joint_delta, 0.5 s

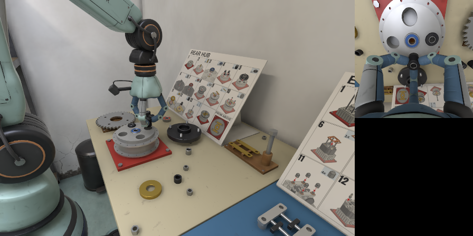R joints -7 -17 129 -2 56 -44, 273 29 82, -2 -1 -100, 61 79 -2, 21, tips 0 -19 132, 16 9 132, -15 8 132. Torso joints 126. Base. Camera 66 -462 345, 49 76 -42, 84 -54 1

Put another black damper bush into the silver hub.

R501508510500481500485t500506496i493494495m507495496 B500500500
